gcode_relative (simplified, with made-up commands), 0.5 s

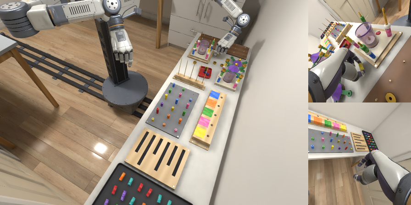R 485 -193 1010, 0 0 -100, 97 -26 0, 17, tips 15 24 125, 15 69 126, 6 43 74, -10 40 66, -22 39 60. L 570 435 826, 0 0 -100, -2 100 0, 10, tips 15 -30 124, 15 -67 125, 6 -43 69, -9 -40 62, -21 -40 55. Base. Camera 1014 -471 1517, -44 38 -81, 61 79 4

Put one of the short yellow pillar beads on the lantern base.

T1 G91 G1 X0.0 Y0.0 Z0.0 A0.0 B0.0 C0.0 S17.7
T2 G91 G1 X27.9 Y10.0 Z10.0 A0.5 B-9.9 C21.3 S0.0
T2 M100 (middle) 0.1 -0.1 -3.7
T2 M100 (ring) -0.8 -0.8 -4.1
T2 M100 (little) -1.1 -1.4 -1.9
